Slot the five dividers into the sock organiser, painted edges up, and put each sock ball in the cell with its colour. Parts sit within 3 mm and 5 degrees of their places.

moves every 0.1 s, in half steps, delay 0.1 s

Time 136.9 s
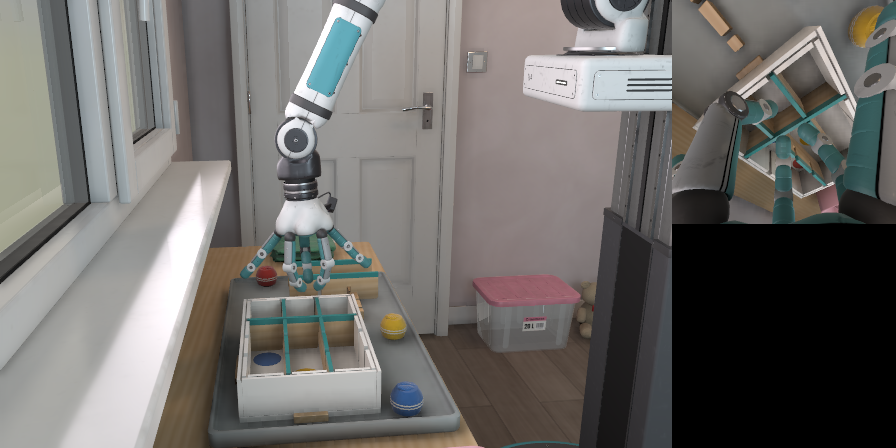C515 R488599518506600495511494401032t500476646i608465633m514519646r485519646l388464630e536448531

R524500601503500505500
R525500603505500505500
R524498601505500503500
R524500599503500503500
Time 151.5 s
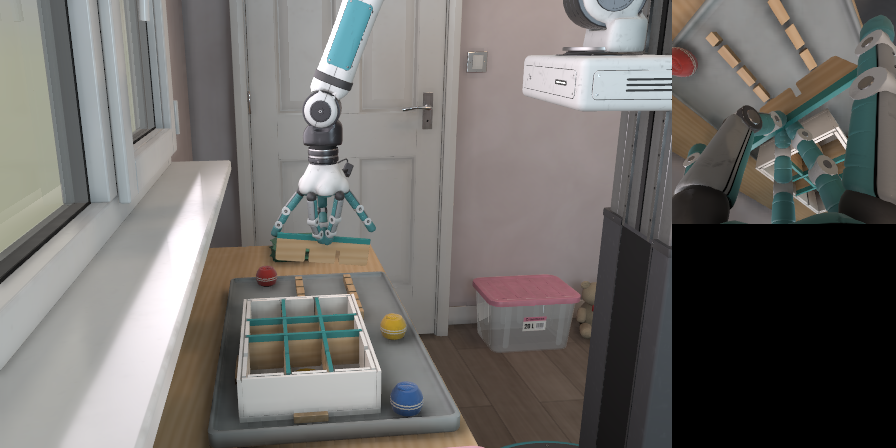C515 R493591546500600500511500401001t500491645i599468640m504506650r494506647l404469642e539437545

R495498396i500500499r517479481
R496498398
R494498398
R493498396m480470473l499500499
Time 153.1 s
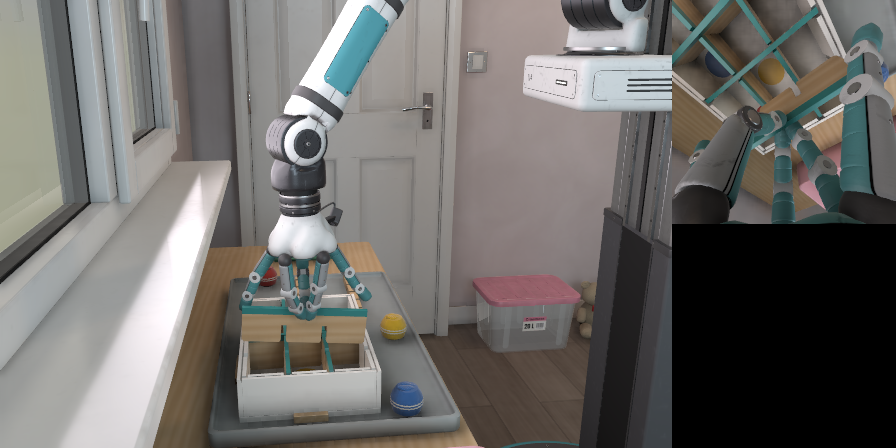C515 R488595468503600500511499401001t500491646i595469643m504506650r494506647l409470645e544454501

R502496501
hold
Ri506498496m479468469r516482483l493498495
Rl491497494
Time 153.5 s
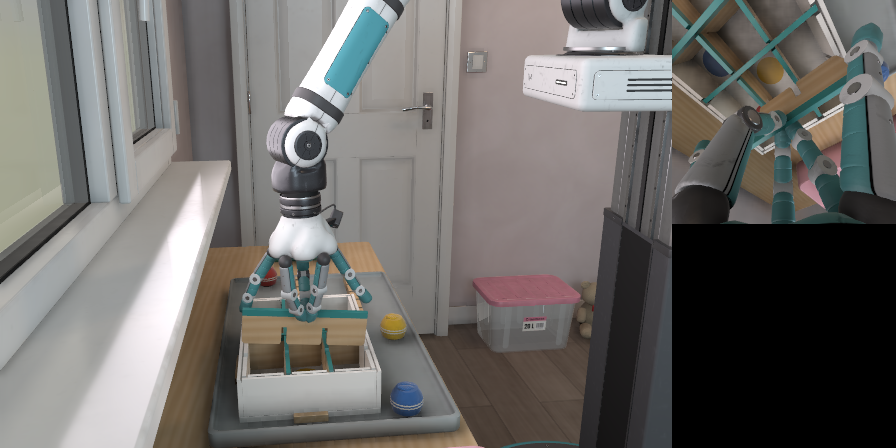C515 R488594468503600499511499401001t500491646i595469643m504505650r494506647l408470644e544454501

Ri506498496l490497493
Ri506498496l489496492
Ri506498495l489497491
Ri506498495l490497491
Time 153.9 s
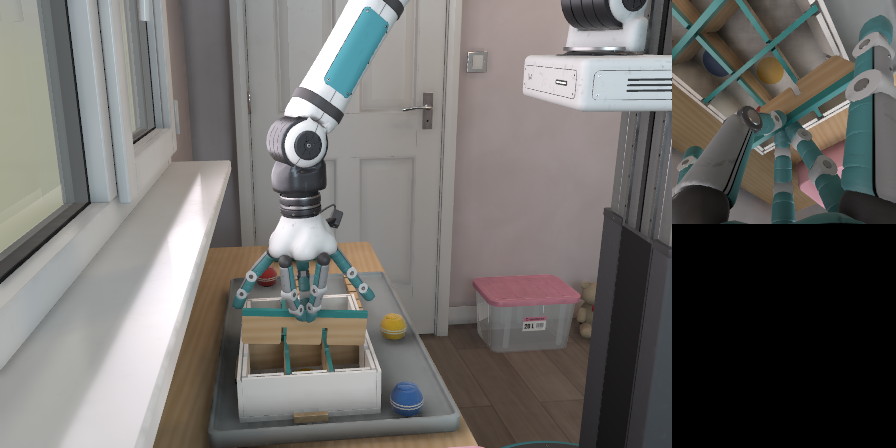C515 R488594468503600499511499401001t500490646i601467639m504505650r494506647l395466635e544454501

Ri506498495l493498494
Ri505498495
hold
hold
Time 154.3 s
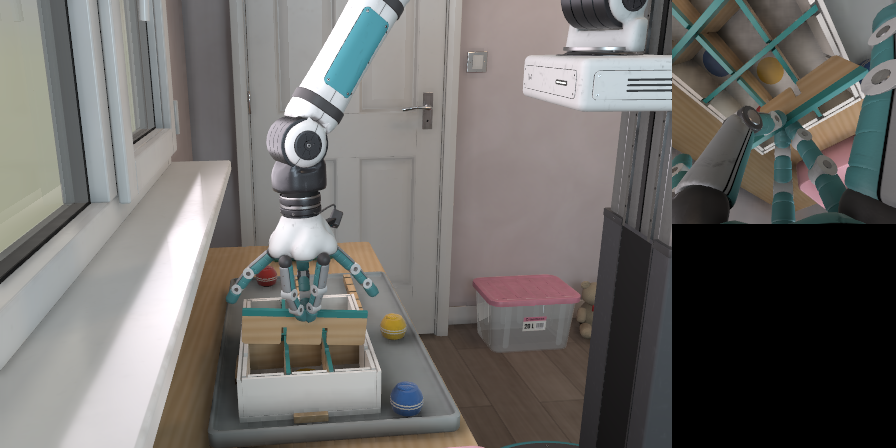C515 R488594468503600499511499401001t500490646i607465634m504505650r494506647l388464629e544454501

Ri505499495
hold
hold
hold
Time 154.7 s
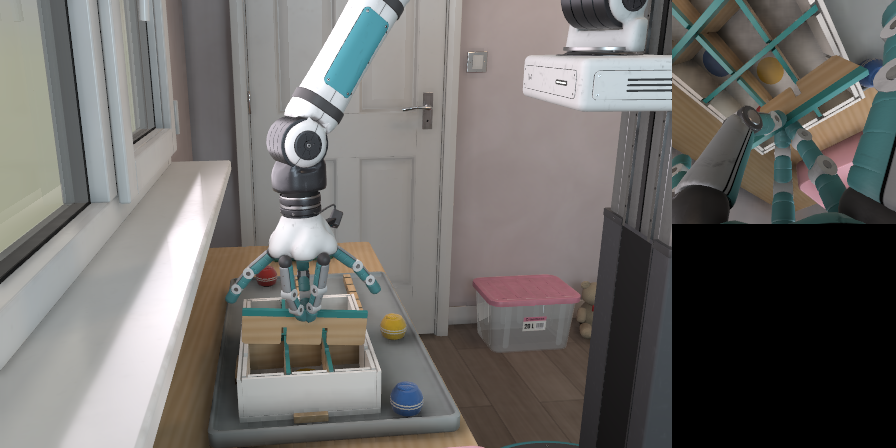C515 R488594468503600499511499401001t500490646i610464630m504505650r494506647l388464629e544454501

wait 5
R501496502496500499500
R501496502493498496500
R501496504487498491500
R501494504483498490500
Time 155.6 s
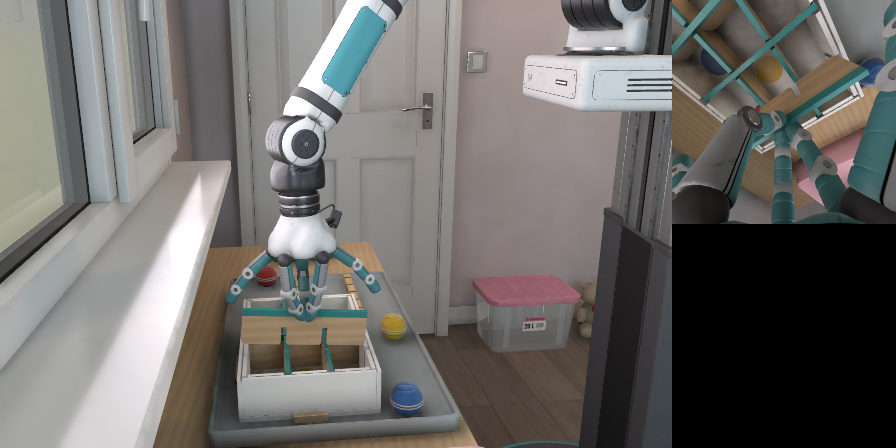C515 R488594468506600495511495401001t500490646i610464630m504505650r494506647l388464629e543454503

R501494504485498491500
R503494503490500494500
R502496501495500497500
hold
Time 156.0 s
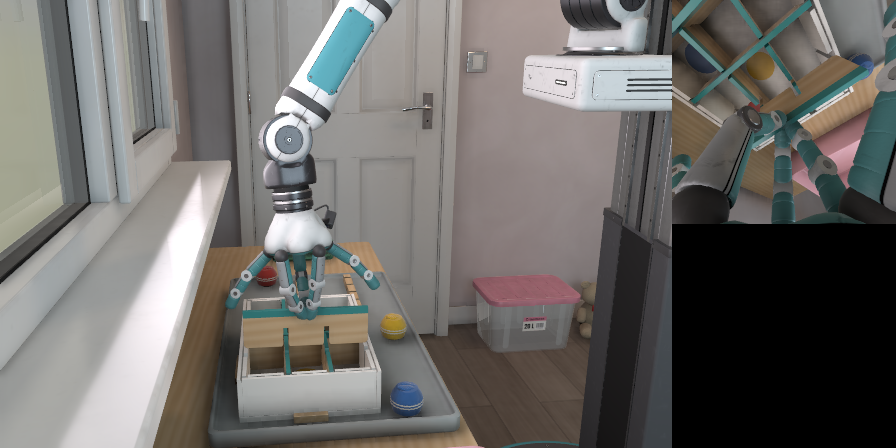C515 R488594468511598486511485402001t500490646i610464630m504505650r494506647l388464629e541454506

hold
hold
R503502503
R503508503499500498500
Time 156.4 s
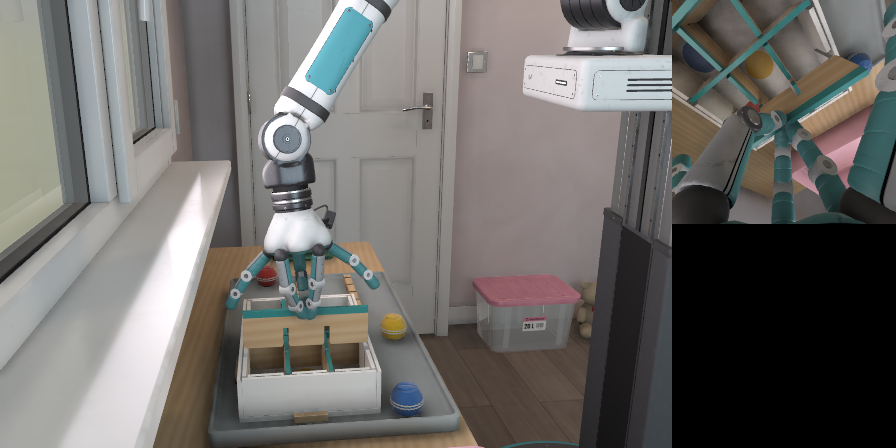C515 R488594468511598486512485402001t500490646i610464630m504505650r494506647l388464629e541455506

R503510503
R502512501500500500500
R501512502
R501512502
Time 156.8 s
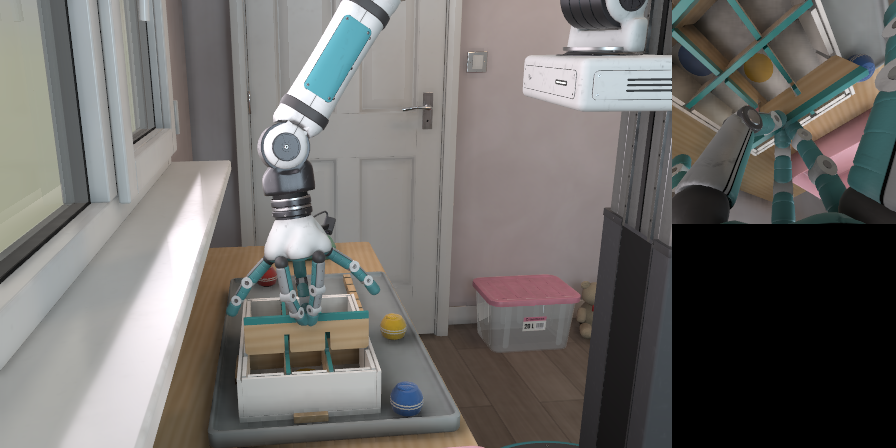C515 R488597468512598486512485402001t500490646i610464630m504505650r494506647l388464629e540458506

R502516501
R502520501
R502522501
R502522501
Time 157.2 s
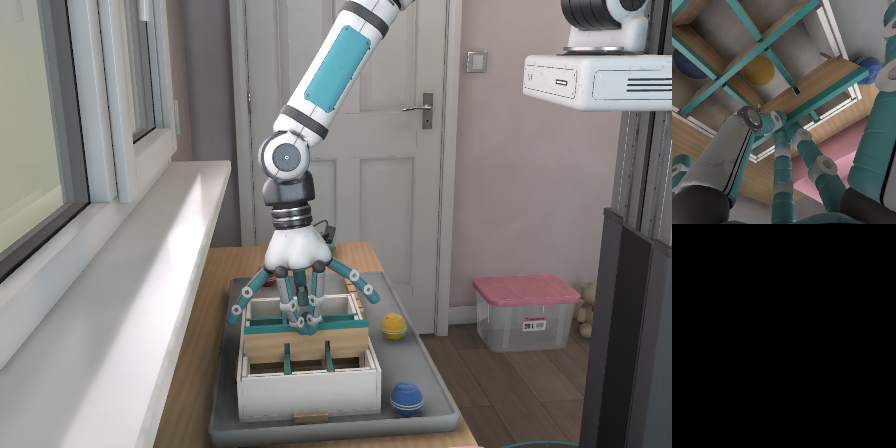C515 R488601468512598486512485402001t500490646i610464630m504505650r494506647l388464629e540461506

R503520503
R503518503
R501518502
R502522501
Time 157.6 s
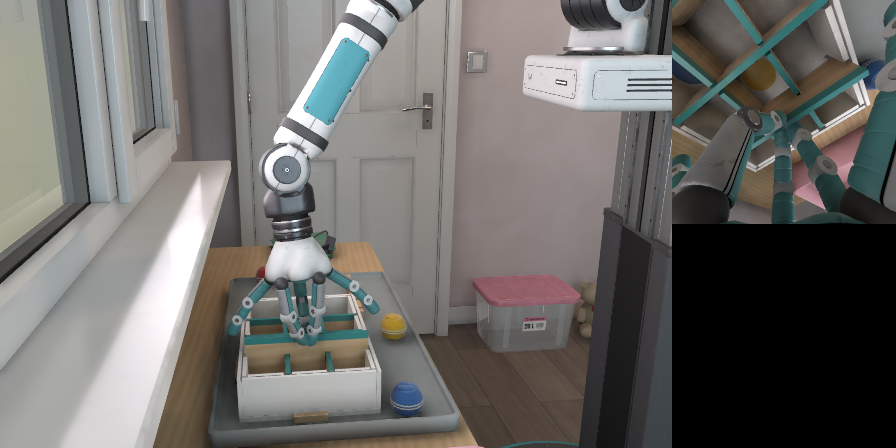C515 R488606468512598486511484402001t500491646i610464630m504505650r494506647l388464629e539465505

R502524501
R503524503
R503518503
R502514501
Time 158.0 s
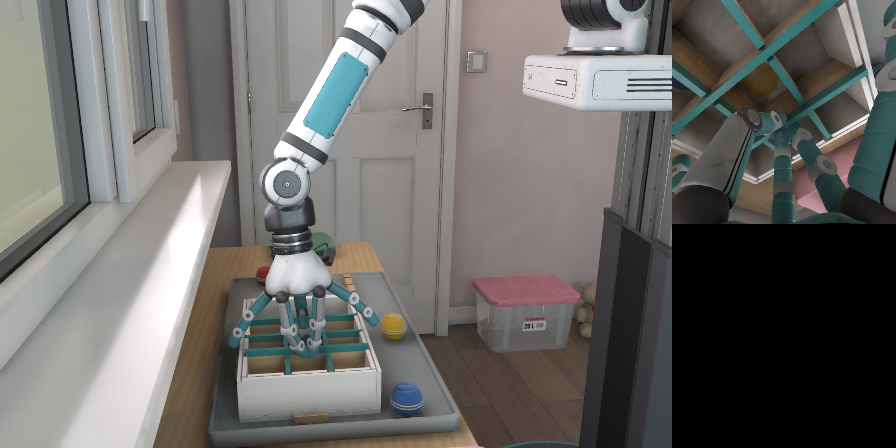C515 R488610468512598486511485402001t500490646i610464630m504505650r494506647l388464629e539469505

R502508501
hold
Rl501500501
hold
Rt500520487m483475479r512486488
Rt500507496i501500500m495491494r503495496l501500500
R502498501t500499500i500501500m502500499r498500500l501500500
Ri499500500m503502499r498500500l500501500
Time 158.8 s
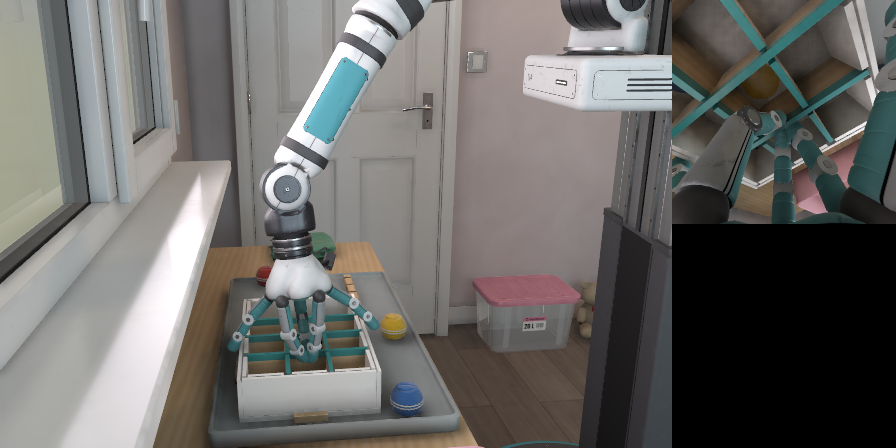C515 R488611468512598486512485402003t500489646i611464630m505507650r493507647l389464630e539470505

Rt500499500m502501498r498500500l499500499
Rr499500499
R504496501t500498499m502502498r498502499l499499499
R502494501t500493499i503499499m505506498r497507499
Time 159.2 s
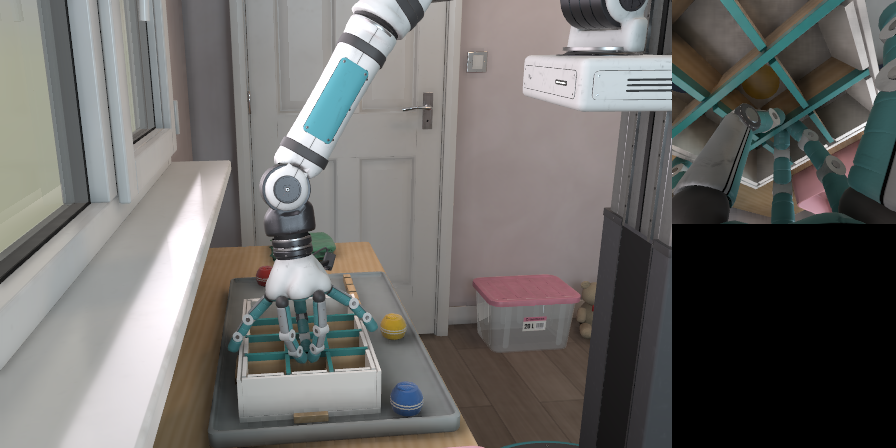C515 R488611468512598486512485402008t500487647i608465632m507508648r491508647l388464629e539470505

R502488501t500488499i501500500m508510498r495510499l499499499
R502474501t500487500i503499499m508511499r495510500l498499499
R503462503t500492501i502499499m505508500l500500501
R509458512t500498501m502504501r499504501l500500501
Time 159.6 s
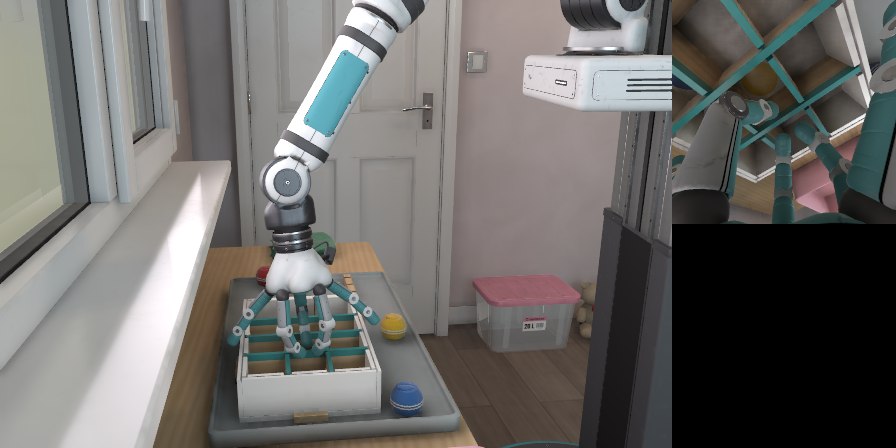C515 R488607468512598486512485402031t500474646i612464630m514518646r486518646l386463628e539466505

R513462519t500502501
R510476514t500502500
hold
hold
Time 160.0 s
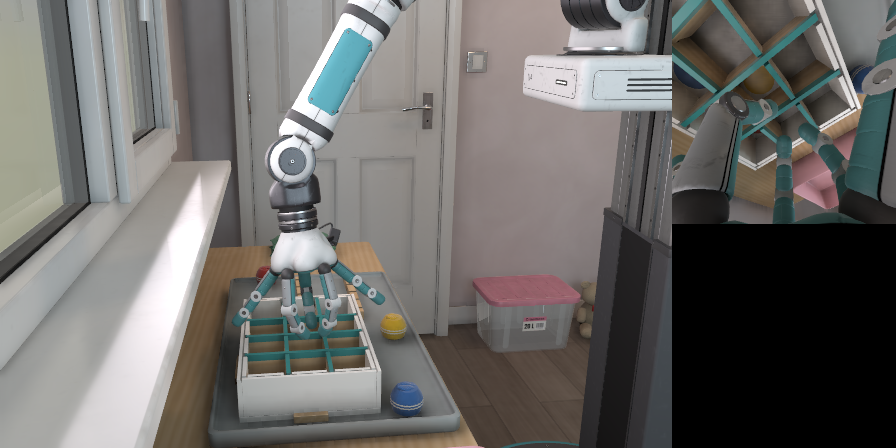C515 R490602471512598486512484402032t500476647i613463629m515520647r486520647l387463629e540460506

hold
hold
Rt500490504i496501503m505507503r494507503l504501503
Rt500470507i488504510m518525506r482525506l512504510
Rt500448503i479507514m530542503r469542503l521507514
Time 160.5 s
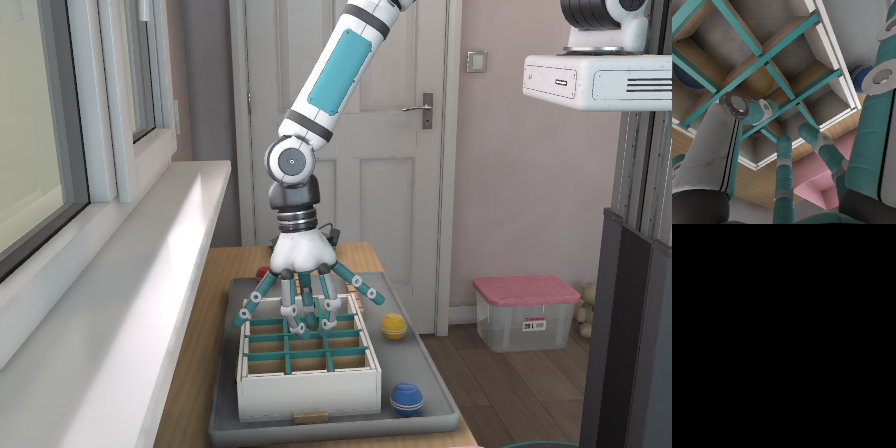C515 R490602471512598486512485402040t500471649i610464631m517523648r484523649l390464632e540460506

Rt500447497i477508514m533546497r467545497l521507512
Rr476533494l515505507
Rt500479494
Rt500491497r495507497
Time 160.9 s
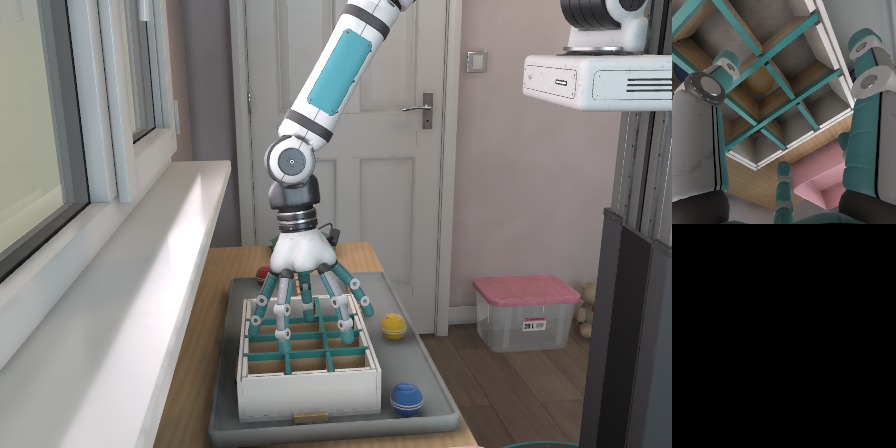C515 R490602471512598486512485402154t500415648i588472646m550569649r450569649l414472647e540460506

hold
Rt500499500
R503496503t500507501i498501500m500500499r501499500l501500500
R509496512t500511501i495502500m497497500r503496500l505501500
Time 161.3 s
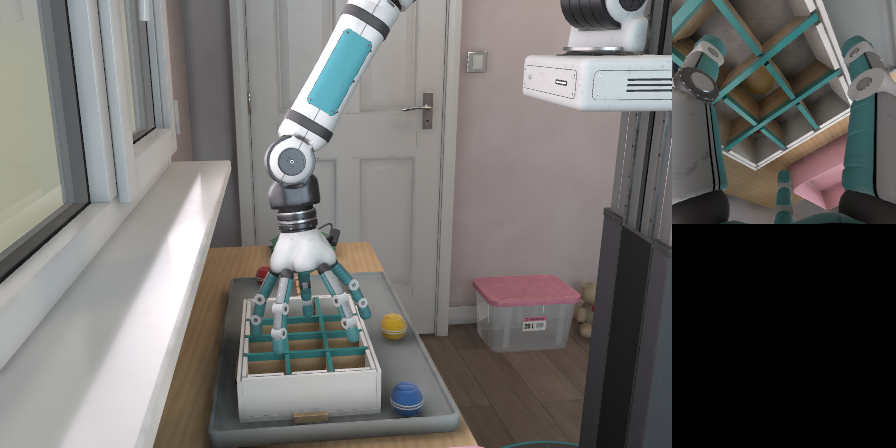C515 R490602471512598486512485402158t500409646i586472647m552572647r447573647l415472647e540460506

R521498524502498501500t500512500i492502500m495494500r505493500l508502500
R536498544503498505500t500509500i490503500m494492500r506492500l510503500
R551498561505496505500t500507499i490503499m494491499r506492499l510503499
R559496574505496505500t500505500i490503500m494491500r506492500l510504500
